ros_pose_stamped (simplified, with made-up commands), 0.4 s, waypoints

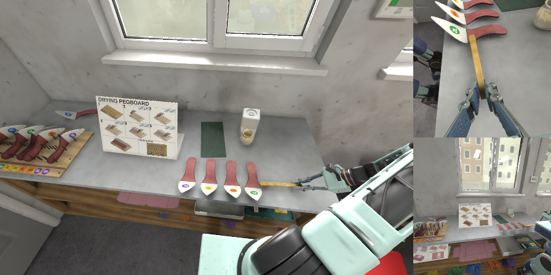R 385 -240 33, 12 65 -75, 98 3 18, 13. Base. Head 6 49. Camera -2 143 763, 66 7 -75, 10 -99 0
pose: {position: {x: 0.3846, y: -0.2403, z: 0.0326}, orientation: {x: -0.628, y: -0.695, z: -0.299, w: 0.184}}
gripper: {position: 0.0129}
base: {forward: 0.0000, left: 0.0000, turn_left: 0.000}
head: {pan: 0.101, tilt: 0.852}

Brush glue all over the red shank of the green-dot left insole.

pose: {position: {x: 0.3835, y: -0.1764, z: 0.0350}, orientation: {x: -0.627, y: -0.695, z: -0.299, w: 0.184}}
gripper: {position: 0.0093}
base: {forward: 0.0000, left: 0.0001, turn_left: 0.000}
head: {pan: 0.098, tilt: 0.850}
